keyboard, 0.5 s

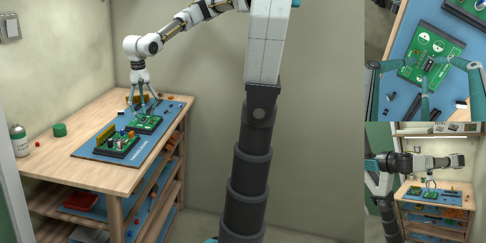R -145 505 1147, 10 99 0, -94 10 32, 42, tips 0 -27 200, 23 14 200, -24 14 199. Base. Camera 567, 1 42 91, 100 -3 0

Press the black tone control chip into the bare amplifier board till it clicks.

> a4 w3 i1 e18 j4 x18 thumb 0 8 0 index -6 -4 0 middle 6 -3 0
